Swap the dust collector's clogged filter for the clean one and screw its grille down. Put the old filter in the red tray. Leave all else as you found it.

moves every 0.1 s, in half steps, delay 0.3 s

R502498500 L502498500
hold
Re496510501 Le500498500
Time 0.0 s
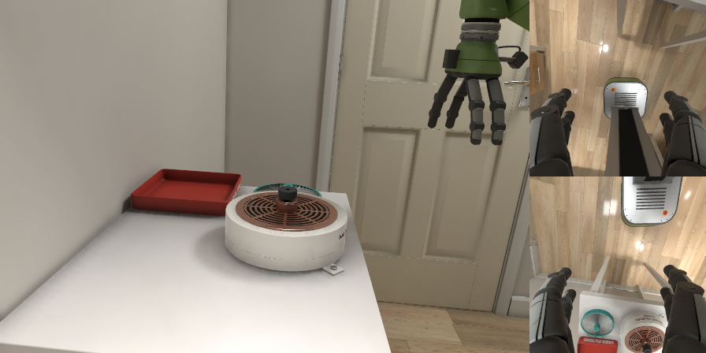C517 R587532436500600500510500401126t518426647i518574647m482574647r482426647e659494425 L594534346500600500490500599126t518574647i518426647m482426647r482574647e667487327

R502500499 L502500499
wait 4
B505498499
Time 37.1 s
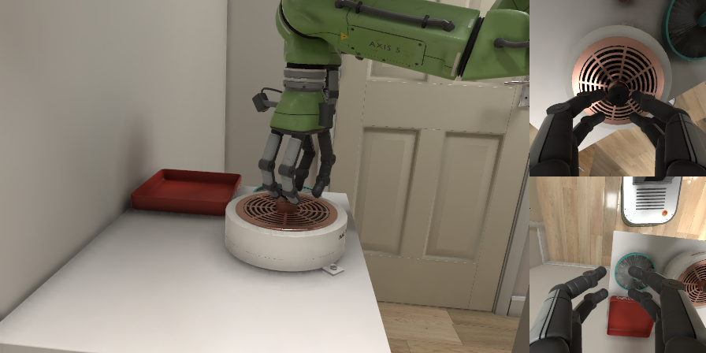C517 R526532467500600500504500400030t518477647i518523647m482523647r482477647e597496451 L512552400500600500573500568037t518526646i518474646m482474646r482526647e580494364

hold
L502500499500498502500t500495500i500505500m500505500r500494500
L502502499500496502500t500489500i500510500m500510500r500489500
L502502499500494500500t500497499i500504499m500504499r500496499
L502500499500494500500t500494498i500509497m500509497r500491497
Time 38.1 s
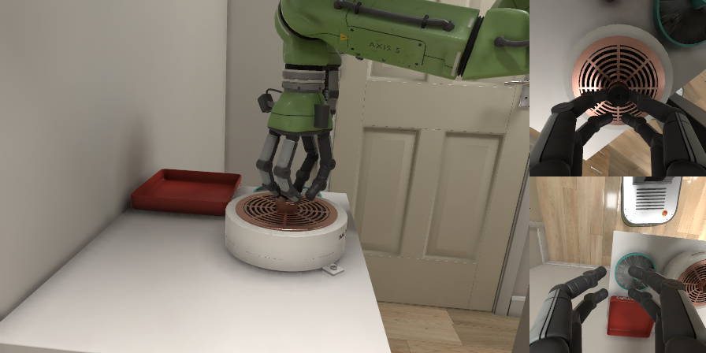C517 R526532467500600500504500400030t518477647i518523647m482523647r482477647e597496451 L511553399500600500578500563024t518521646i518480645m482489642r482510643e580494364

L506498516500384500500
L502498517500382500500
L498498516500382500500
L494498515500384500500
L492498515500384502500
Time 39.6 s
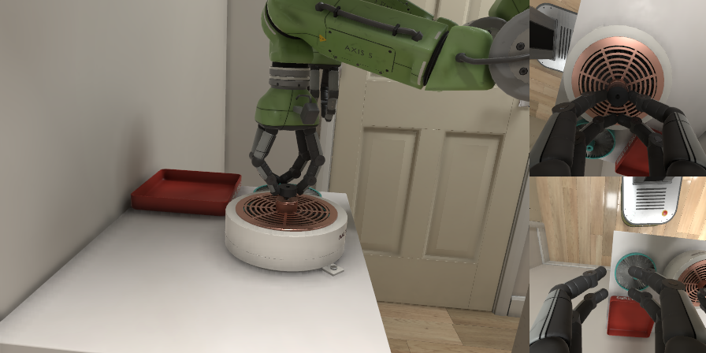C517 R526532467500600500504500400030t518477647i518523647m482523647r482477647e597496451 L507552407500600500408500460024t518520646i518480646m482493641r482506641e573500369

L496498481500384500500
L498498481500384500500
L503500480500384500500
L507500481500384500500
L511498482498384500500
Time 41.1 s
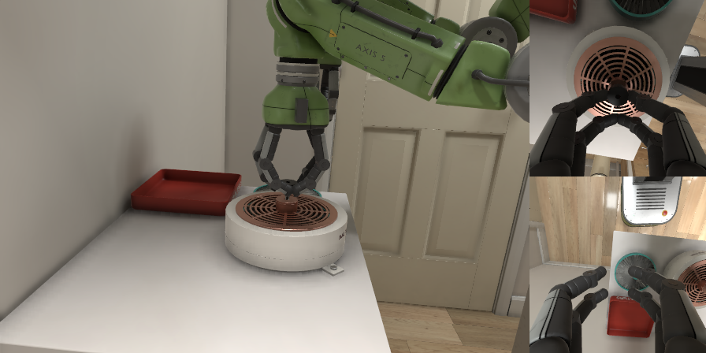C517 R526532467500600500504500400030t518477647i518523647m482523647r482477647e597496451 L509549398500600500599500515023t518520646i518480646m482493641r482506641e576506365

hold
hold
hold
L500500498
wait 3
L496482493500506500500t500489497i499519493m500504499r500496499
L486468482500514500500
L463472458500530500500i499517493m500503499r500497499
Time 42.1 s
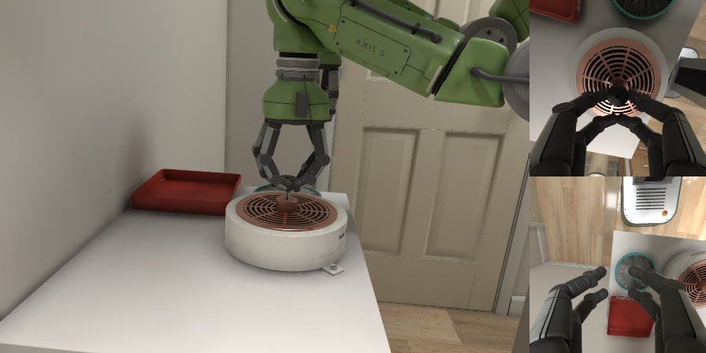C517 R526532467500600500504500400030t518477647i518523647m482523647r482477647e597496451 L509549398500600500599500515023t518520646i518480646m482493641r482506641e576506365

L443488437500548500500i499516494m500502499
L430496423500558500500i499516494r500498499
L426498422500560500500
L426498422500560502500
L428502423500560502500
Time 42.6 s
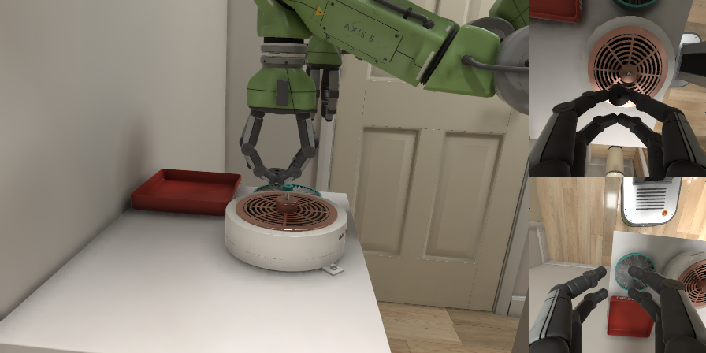C517 R526532467500600500504500400030t518477647i518523647m482523647r482477647e597496451 L502544391500600500600500494023t518521647i518481646m482493642r482506642e571503364

L435512429500556502500
L443528437500548502500i499515495
L463550458500534502500
L481568477500518502500
L496578493
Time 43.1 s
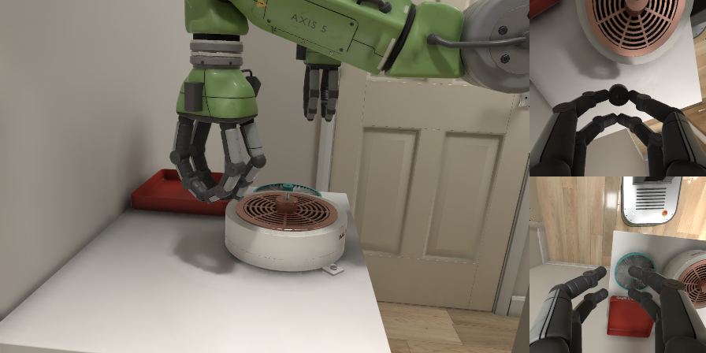C517 R526532467500600500504500400030t518477647i518523647m482523647r482477647e597496451 L483545372501600500584499445023t518521647i518481646m482493642r482506642e557497360

L502578499500502502500
L503570503
L503560503
L503546503
L504532501
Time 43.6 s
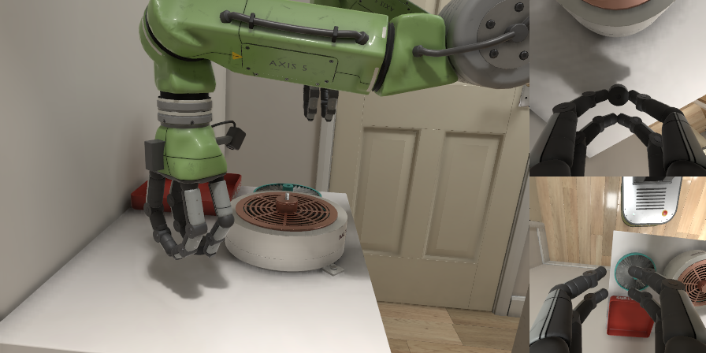C517 R526532467500600500504500400030t518477647i518523647m482523647r482477647e597496451 L477562366501600500573499432024t518520647i518480646m482493642r482506642e553496357

L504516501
hold
L504500499
hold
Lt500492497i499512496m500501499r500498499
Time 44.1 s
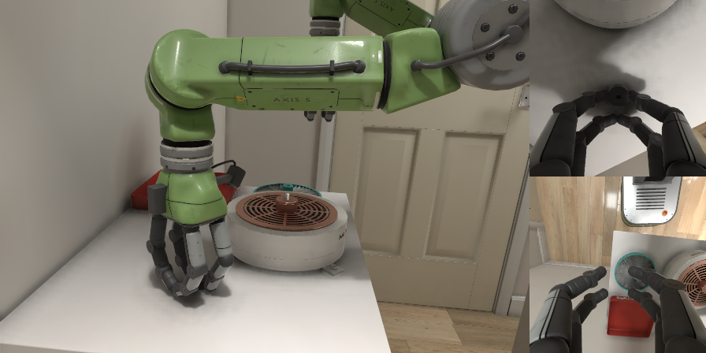C517 R526532467500600500504500400030t518477647i518523647m482523647r482477647e597496451 L477573366500600500573500432023t518520647i518480646m482493642r482506642e552496358

Lt500497499i500504499m500501500r500499500
Lt500501500i500499500m500499500r500501500
Lt500501500i500499500m500499500r500502500
Lt500502500i500499500m500498500r500502500
Lt500503500i500498500m500497500r500503500
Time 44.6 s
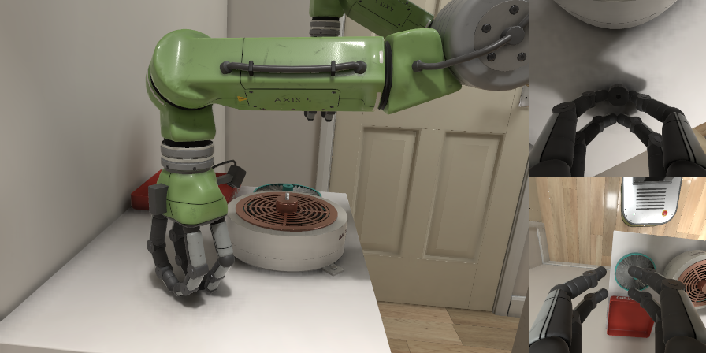C517 R526532467500600500504500400030t518477647i518523647m482523647r482477647e597496451 L477573366500600500573500432025t518521646i518479646m482492642r482507642e552497358

Lt500506500i500494500m500491501r500509501
Li500494500m500487503r500514503
Lt500502500i500497500m500487503r500514503
Lm500490503r500511503
Lm500494502
Lm500496501r500504501
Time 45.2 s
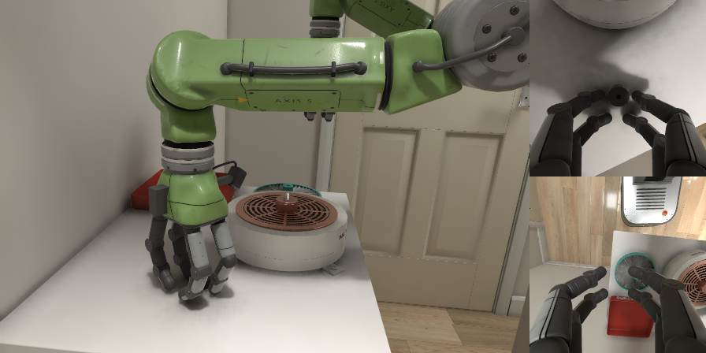C517 R526532467500600500504500400030t518477647i518523647m482523647r482477647e597496451 L477573366500600500573500432038t518527647i518473646m482480645r482520645e553497358

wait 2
L502492500
L502472500
L502446500
L500416500
L505398503
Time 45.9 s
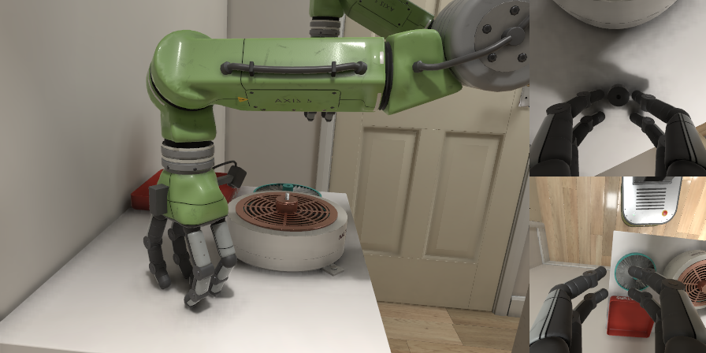C517 R526532467500600500504500400030t518477647i518523647m482523647r482477647e597496451 L477572366500600500573500432037t518527647i518473646m482473646r482527646e553497358

L523400524
L544418548
L563452571
L572480585
L579498591
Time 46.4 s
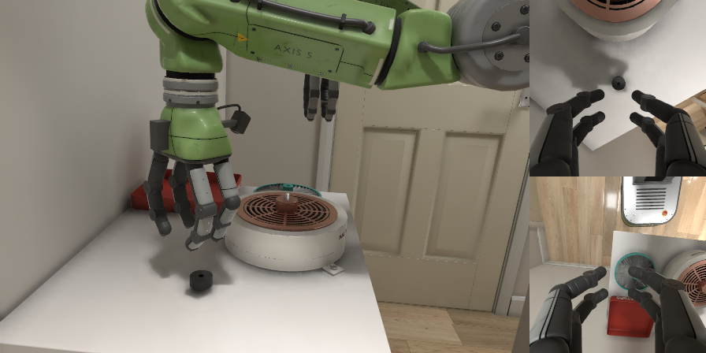C517 R526532467500600500504500400030t518477647i518523647m482523647r482477647e597496451 L478552368499600500573500432037t518527647i518473646m482473646r482527646e555497358

L578500593
L579502591
L574506586
L557524563
L538542540
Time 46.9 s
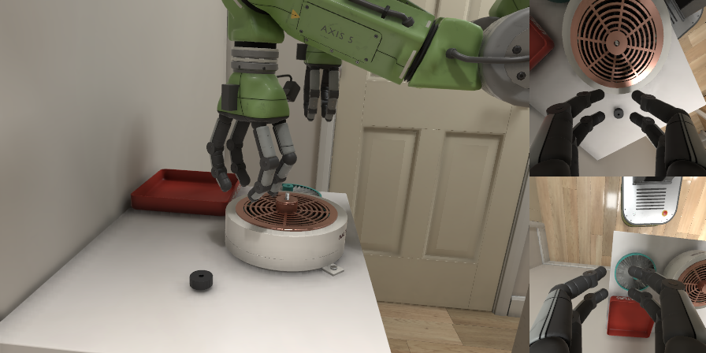C517 R526532467500600500504500400030t518477647i518523647m482523647r482477647e597496451 L496546388499600499573500432037t518527647i518473646m482473646r482527646e567501364

L519552517
L505546505
L500528498
hold
L502500499
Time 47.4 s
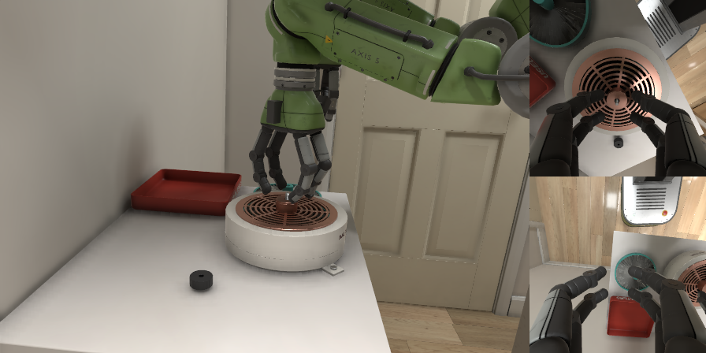C517 R526532467500600500504500400030t518477647i518523647m482523647r482477647e597496451 L509554403500600499573499432037t518527647i518473646m482473646r482527646e575505367

hold
Rt500498500i500502500m500502500r500498500 Lt500497500i500502500m500502500r500498500
Lt500492500i500508500m500508500r500492500
Lt500488500i500511500m500511500r500489500
Lt500489500i500511500m500511500r500489500
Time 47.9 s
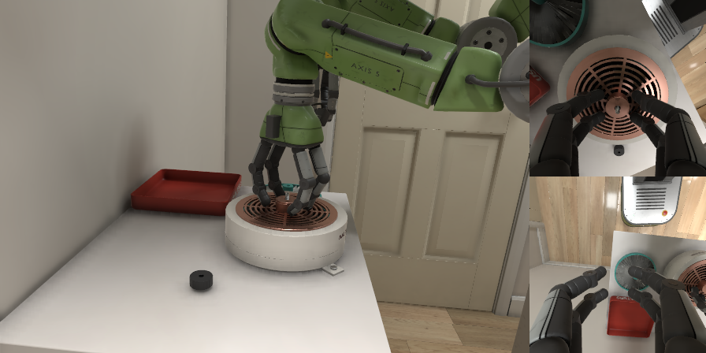C517 R526532467500600500504500400030t518477647i518523647m482523647r482477647e597496451 L508557403500600500573500432037t518527647i518473646m482473646r482527646e576506367

Lt500497499i500503499m500503499r500497499
Lt500494498i500509497m500509497r500492497
Lt500492496i500513495m500512495r500488495
Lt500496498i500507498m500506498r500494498
L502496499t500496498i500507498m500506498r500494498
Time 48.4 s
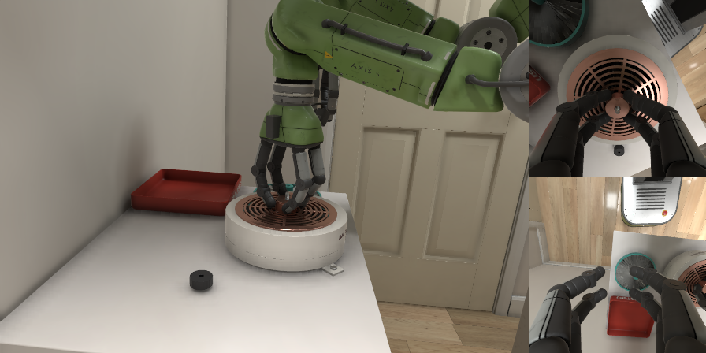C517 R526532467500600500504500400033t518475647i518525647m482525647r482475647e597496451 L508557403500600500573500432015t518515647i518484646m482484646r482516646e576506367

L502484499t500495498i500508497m500507497r500492497
R501500494 L500470498t500494498i500509496m500508497r500491497
R495502478 L500458498i500510496
R488508456e494498499 L501454496t500494498m500509497r500491497e495496503
R479514427 L500452484i500510496r500490496
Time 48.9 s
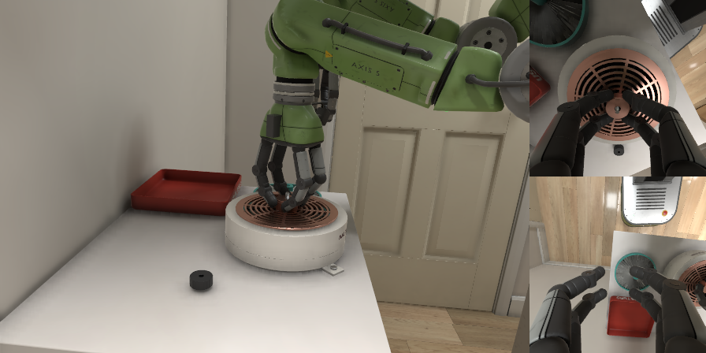C517 R526532467500600500504500400033t518475647i518525647m482525647r482475647e597496451 L509557403500600500574500432011t519513645i518486645m482487645r482514645e576506367

R472520405 L499456463t500492497i500512495m500510496r500488495
R468520395 L496472433t499491496i500514494m500511495r500487494
R466520393 L493490410t499490496i500515493m500512495r500486494
R467520391 L492498397t499491496r500487495
R467520391 L494498396
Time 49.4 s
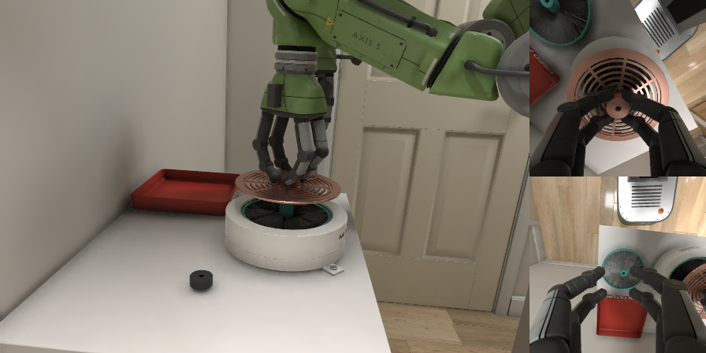C517 R522535454500600501504501400034t518475647i518525647m482525647r482475647e594497451 L508545399500600500573500432009t519512645i518487645m482489645r482512645e575504366

R468522393 L494498398i500514494
R468520395 L494498398
R468520395 L494498400
R467520397 L493500404
R473516415 L494500422
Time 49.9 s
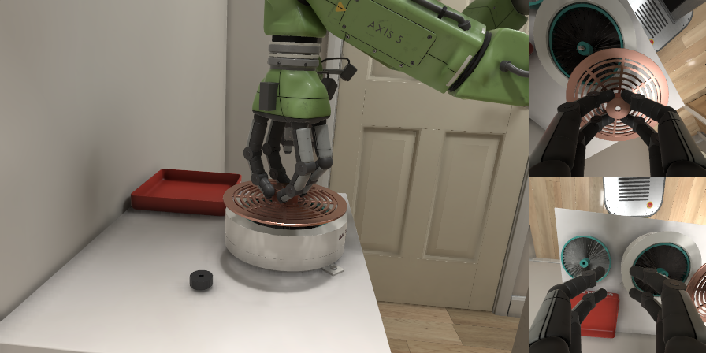C517 R512541427501600501504501400034t518475647i518525647m482525647r482475647e583502446 L506544375500600500573500432008t519511645i518488644m482489644r482512645e577505358

R480510438 L497498444
R491504469 L501498471
R498500491
hold
hold
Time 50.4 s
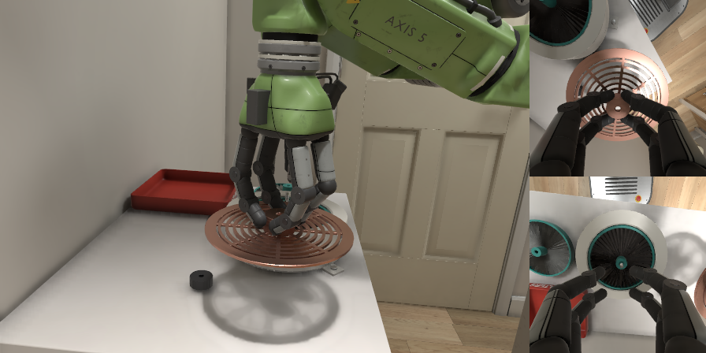C517 R504545404501600501504501400034t518475647i518525647m482525647r482475647e571502437 L503544353500600500573500432008t519511645i518488644m482489644r482512645e577504352

hold
R502500500
R502500500
R501500502 L500498502
hold
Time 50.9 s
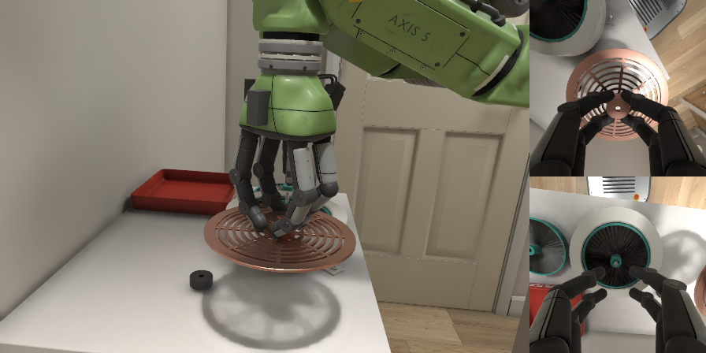C517 R504546402500600500504500400034t518475647i518525647m482525647r482475647e571502436 L504544352500600500573500432008t519511645i518488644m482489644r482512645e577504352

Li501514494m501511495r501487494
hold
hold
R504512501
R503526503
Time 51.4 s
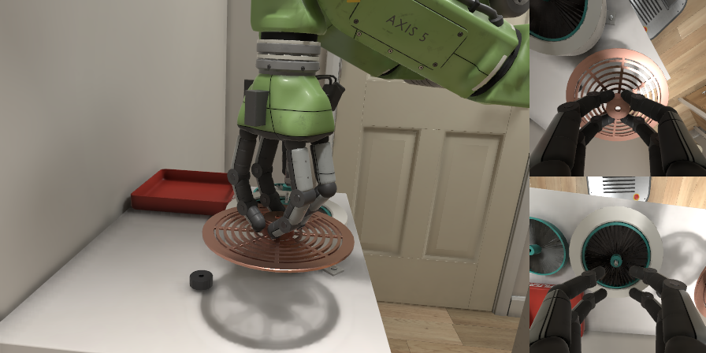C517 R504546403500600500504500400034t518475647i518525647m482525647r482475647e571502436 L503544352500600500573500432008t519511645i518488644m482489644r482512644e577504352

R503538503
R501540504 Li501514494m501511495r501487494
R503542503 Li501514494m501511495r501487494
R503540503 Li501514494m501511495r501487494
R502526500 Li501514494m501511495r501487494
Li501514494m501511495r501487494
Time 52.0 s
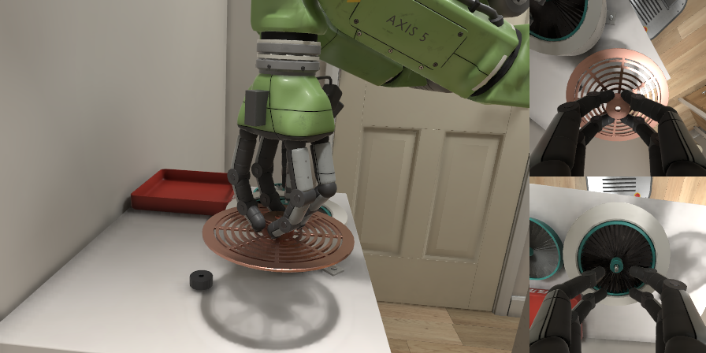C517 R504553403500600500504500400034t518475647i518525647m482525647r482475647e572504437 L503544352500600500573500432008t519511645i518488644m482489644r482512644e577504352

Li501514494m501511495r501487494
Li502514494m502511495r501487494
Li502514494m502511495r502487494
Li502514494m502511495r502487494
R501498502 Li502514494m502511495r502487494
Li502514494m502511495r502487494
Li502514494m502511495r502487494
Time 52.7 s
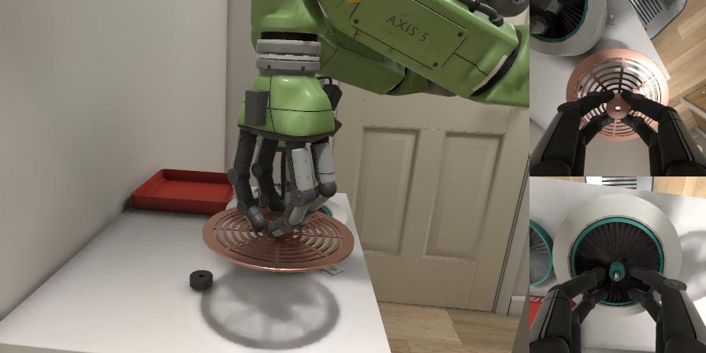C517 R504558403500600500504500400034t518475647i518525647m482525647r482475647e573505437 L503544352500600500573500432008t519511645i518488645m482489644r482511644e577504352

Li502514494m502511495r502487494
Li502514494m502511495r502487494
Li502514494m502511495r502487494
R502498500t500506500i500495500m500495500r500505500 Lt498491496i502514494m502511495r502487494
Li502514494m502511495r502487494
Rt500506500i500495500m500495500r500505500 Li502514494m502511495r502487494
Rt500506500i500495500m500495500r500505500 Li502514494m502511495r502487494
Ri500495500m500495500r500505500 Li502514494m502511495r502487494
Rt500503499i500496499m500496499r500504499 Li502514494m502511495r502487494
Rt500506497i500492497m500493497r500507497 Li502514494m502511495r502487494
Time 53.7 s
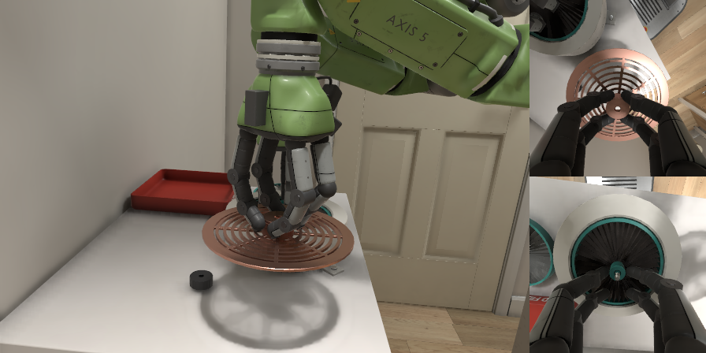C517 R504558403500600500504500400022t518481647i518520647m482520647r482480647e573505437 L503544352500600500573500432008t519511645i518488644m482489644r482511644e577504352

Rt500509496i500488495m500489495r500511495 Li502514494m502511495r502487494
R502490500i500488495 Li502514494m502511495r502487494
R502476500t500510497i500487496m500493498r500507498 Li502514494m502511495r502487494
R502460500i500487495 Li502514494m502511495r502487494
R504452501 L504498501i502514494m502511495r502487494
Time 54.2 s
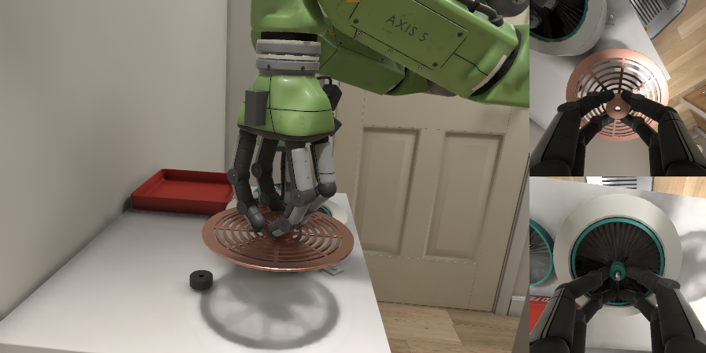C517 R504558403500600500504500400017t518484646i518517646m482509643r482491643e573505437 L503544352500600500573500432008t519511645i518488645m482489644r482511644e577504352

R504450501 Li502514494m502511495r502487494
R502448500t500507497i500490496m500500501r500500501 Li502514494m502511495r502487494
R494450509t500506498i500492498m500502501r500498501 Li502514494m502511495r502487494
R480452522t500505498i500493498m500503501r500497501 Li502514494m502511495r502487494
R463464542t500504498i500495498m500504501r500496501 Li502514494m502511495r502487494
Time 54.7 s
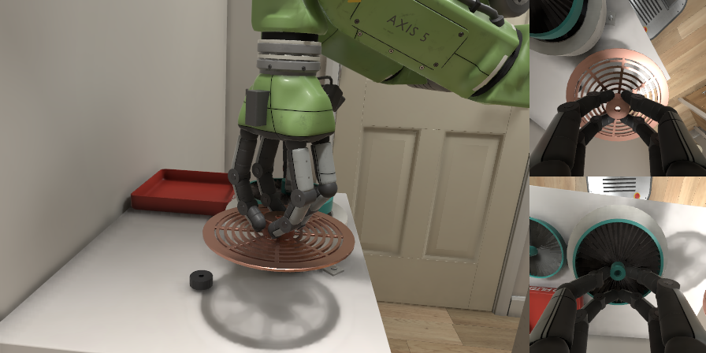C517 R504548403500600500504500400016t518485647i518517646m482507643r482493643e572504437 L503544352500600500573500432008t519511645i518488645m482489644r482511644e577504352

R444482562t500503499i500495499m500504501r500496501 Li502514494m502511495r502487494
R432496576 Li502513494m502511495r502487494
R427498581t500506498i500490497m500498499r500502499 Li502513494m502511495r502487494
R427498581t500508497i500488495m500494498r500506498 Li502514494m502511495r502487494
R427498579 Li502514494m502511495r502487494
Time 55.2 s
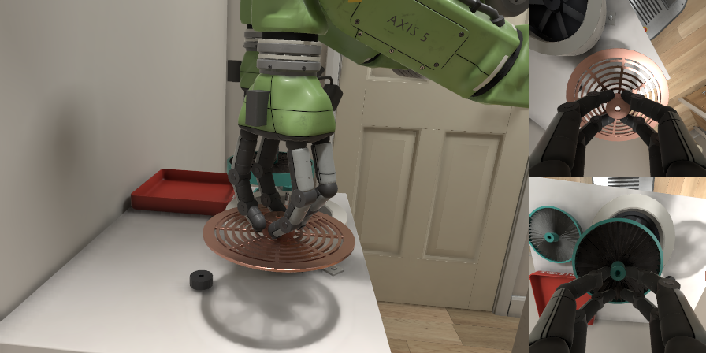C517 R495540413500600500504500400017t518484647i518518647m482511645r482489645e566499438 L503544352500600500573500432008t519511645i518488645m482489644r482511644e577504352

R429498580t500509497 Li502514494m502511495r502487494
R429496580t500508497i500490497m500499500r500501500 Li502513494m502511495r502487494
R430498578t500507498i500491498m500501501r500499501 Li502513494m502511495r502487494
R428502577t500506498i500492498m500502501r500498501 Li502513494m502511495r502487494
R436522569i500493498m500503501r500497501 Li502514494m502511495r502487494
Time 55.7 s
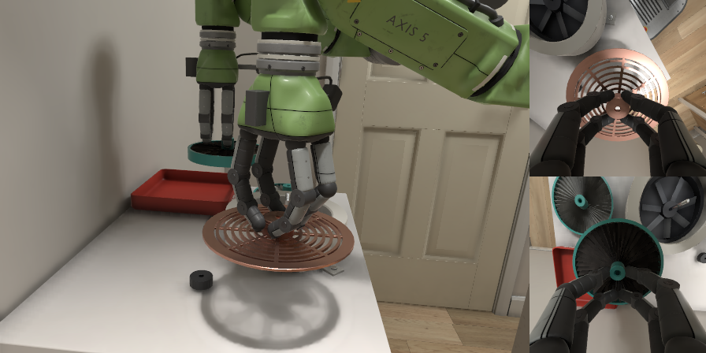C517 R474540436501600500504500400016t519484647i518516646m482507643r482493643e549492445 L503544352500600500573500432008t519511645i518488644m482489644r482511644e577504352

R452552552t500504499i500494498m500503501r500496501 Li502513494m502511495r502487494
R474570531t500503499i500495498m500504501r500496501 Li502513494m502511495r502487494
R491566512i500496498 Li502513494m502511495r502487494
R500544500t500503499i500496499m500503501r500497501 Li502513494m502511495r502487494
R505520497t500504499i500495499m500501501r500499501 Li502513494m502511495r502487494
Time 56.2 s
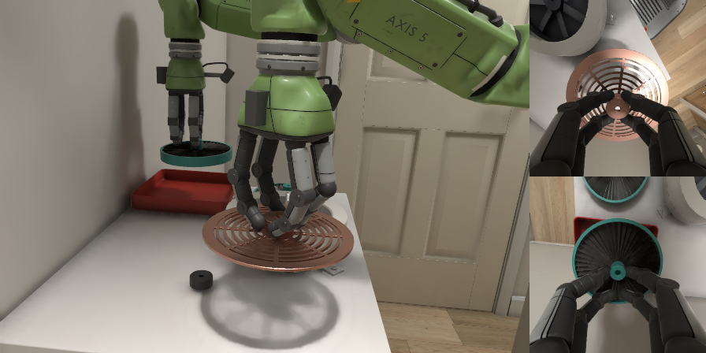C517 R461547451501600500504500400017t519484647i518517647m482510645r482490645e538486450 L503544352500600500573500432008t519511645i518487644m482489644r482511644e577504352

Rt500505498i500492498m500498499r500502499 Li502513494m502511495r502487494
Rt500506498m500497499r500503499 Li502513494m502511495r502487494
Rt500505498i500493497m500498499r500502499 Li502513494m503511495r502487494
Rt500504499i500494498m500501500r500499500 Li503513494m503511495r502487494
Rt500503499i500495498 Li503513494m503511495r503487494
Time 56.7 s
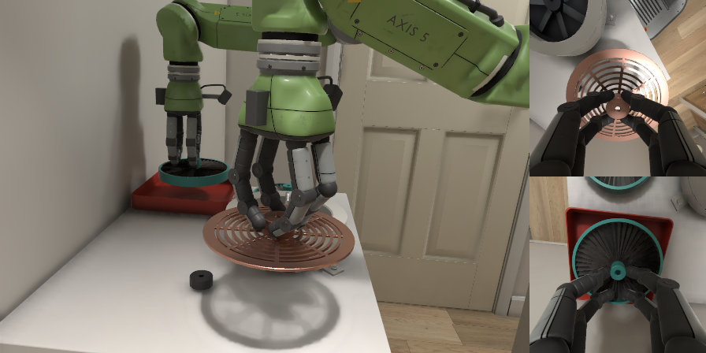C517 R460555452500600500504500400017t519484647i518517647m482512645r482488645e537486451 L503544352500600500573500432008t519511645i518487644m482489644r482511644e577504352

Rm500502501r500498501 Li503513494m503511495r503487494
Li503513494m503511495r503487494
Rt500505498i500493498m500499500r500501500 Li503513494m503511495r503487494
R502498499 Li503513494m503511495r503487494
Ri500494498 Li503513494m503511495r503487494
R502500500t500504499 Li503513494m503511495r503487494
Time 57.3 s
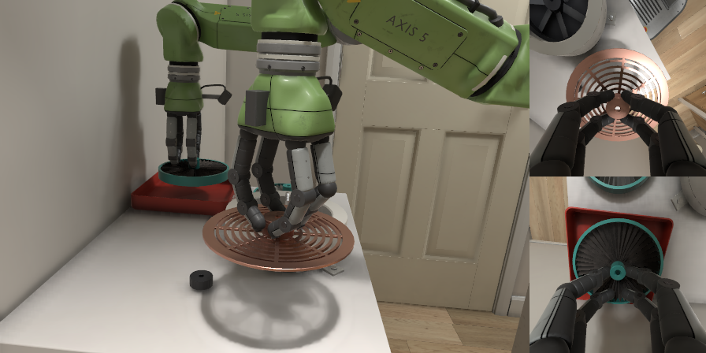C517 R460555452500600500504500400017t519484647i518517647m482513646r482487646e537486451 L503544352500600500573500432008t519511645i518487644m482489644r482511644e577504352

R501512502 Li503513494m503511495r503487494
R501528502m500501500 Li503513494m503511495r503487494
R501538502i500495498r500499500 Li503513494m503511495r503487494
R501538504t500503499i500496499m500502501r500498501 Li503513494m503511495r503487494
R501534502m500502501 Li503513494m503511495r503487494
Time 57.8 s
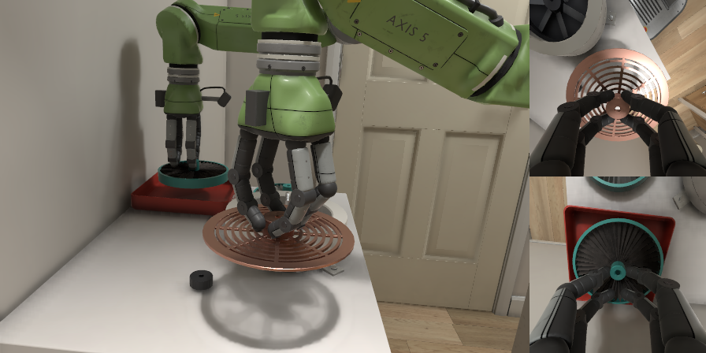C517 R460557452500600500504500400017t519484647i518517647m482511645r482488645e537486451 L503544352500600500573500432008t519511645i518487644m482489644r482511644e577504352

R504526501 Li503513494m503511495r503487494
R502512500t500502499r500499500 Li503513494m503511495r503487494
R504504499i500496499m500501500r500499500 Li503513494m503511495r503487494
Li503513494m503511495r503487494
Rt500503499i500495499m500500499 Li503513494m503511495r503487494
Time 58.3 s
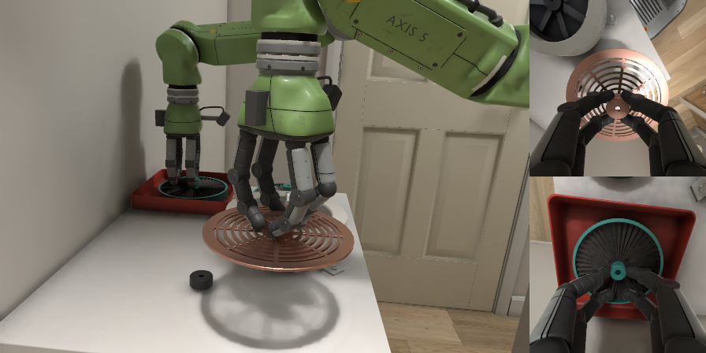C517 R459566452500600500504500400017t519484647i518518647m482513646r482487646e535484451 L503544352500600500573500432008t519511645i518487644m482489644r482511644e577504352

Rm500498499r500501499 Li503513494m503511495r503487494
R502498500t500501500i500499500m500499500r500501500 Li503513494m503511495r503487494
Rt500499500i500501500m500501501r500499500 Li503513494m503511495r503487494
Rt500498500i500502500m500503501r500498501 Li503513494m503511495r503487494
Rt500498500i500502500m500503501r500497501 Li503513494m503511495r503487494
Rt500497500i500503500m500504500r500496500 Li503513494m503511495r503487494
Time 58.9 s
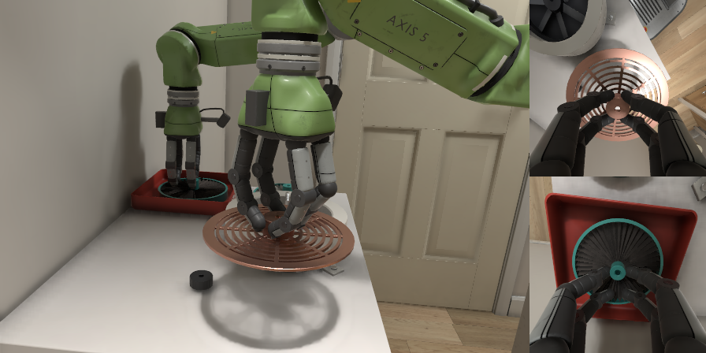C517 R459566452500600500504500400018t519483647i518518647m482513645r482487646e534484451 L503544352500600500573500432008t519511645i518487644m482489644r482511644e577504352

Rt500495500i500506500m500507500r500493500 Li503513494m503511495r503487494
Rt500494499m500509500r500492500 Li503513494m503511495r503487494
Rr500493500 Li503513494m503511495r503487494
Li503513494m503511495r503487494
Rt500499500r500498500 Li503513494m503511495r503487494
Li503513494m503511495r503487494
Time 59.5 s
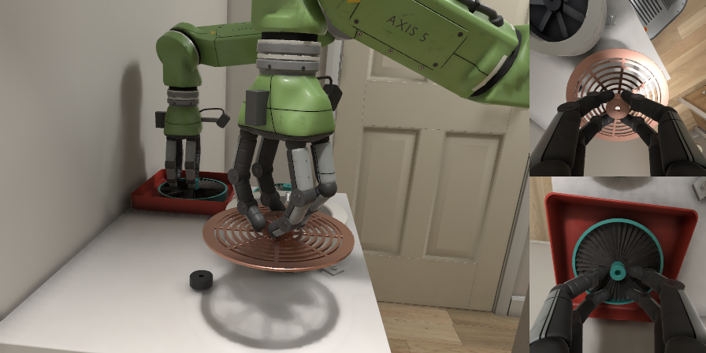C517 R459566452500600500504500400031t519476647i518524647m482522646r482478646e534484451 L503544352500600500573500432008t519511645i518487644m482489644r482511644e577504352

Li503513494m503511495r503487494
R504496501 Li503513494m503511495r503487494
R504492501 Li503513494m503511495r503487494
R504474499 Li503513494m503511495r503487494
R510456500 Li503513495m503511496r503487494
R537450499 Li503513495m503511496r503487494
R572458499 Li503513494m503511495r503487494
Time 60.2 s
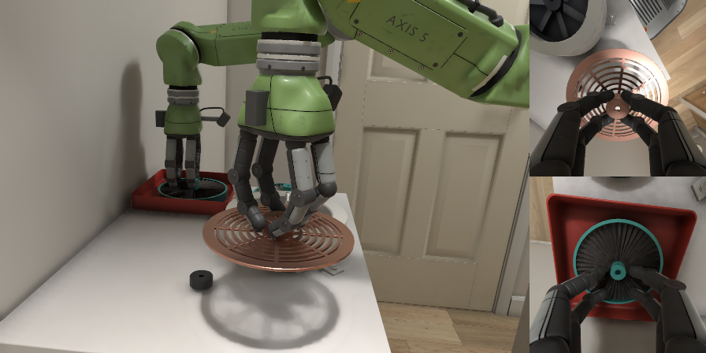C517 R459565452500600500504500400034t519475646i518525647m482525646r482476646e535484451 L503544352500600500573500432008t519511645i518487644m482489644r482511644e577504352

R599474499 Lt499491495i503514494m503511495r503487494
R609488500 Li503514494m503511495r503487494
R614498499 Li503513494m503511495r503487494
R614502499 Li503513494m503511495r503487494
R612502498 Li503514494m503511495r503487494
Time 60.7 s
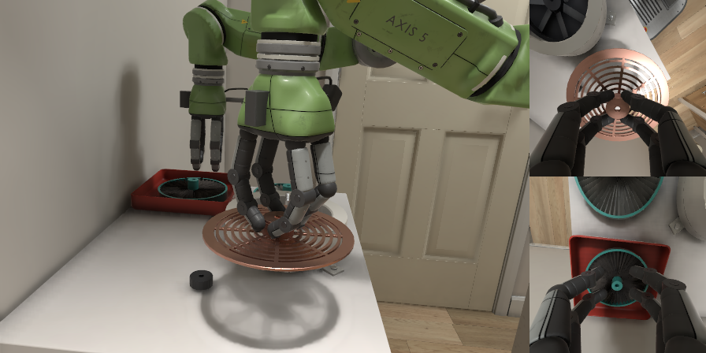C517 R474556452499600500504500400034t519475646i518525647m482525646r482476646e549495451 L503544352500600500573500432008t519511645i518487645m482489644r482511644e577504352

R608502497 Li503513494m503511495r503487494
R591502497 Li503513494m503511495r503487494
R568502498 Li503513494m503511495r503487494
R537500501 Li503513494m503511495r503487494
Li503513494m503511495r503487494
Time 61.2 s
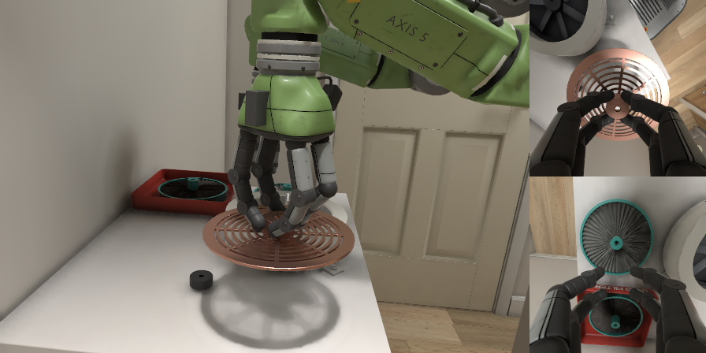C517 R501556451499600500504500400034t519475646i518525647m482525646r482476646e576506451 L503544352500600500573500432008t519511644i518487645m482489644r482511644e577504352

R502500500 Li503513494m503511495r503487494
Li503513494m503511495r503487494
R502502499 Lt498491496i503513494m503511495r503487494
R502510500 Li503513494m503511495r503487494
R501520502 Li503513494m503511495r503487494
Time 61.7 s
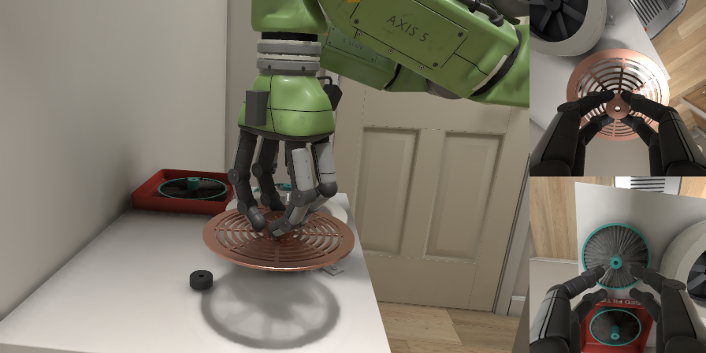C517 R508556451500600500504500400034t519475646i518525647m482525646r482476646e584508451 L503544352500600500573500432008t519511644i518487644m482489644r482511644e577504352

R501532502 Li503513495m503512495r503487494
R501538502 Li503513495m503512495r503488494
R501542502 Li503513495m503512495r503488494
R501540502 Li503514494m503512495r503488494
R502524500 Li503514494m503512495r503488494
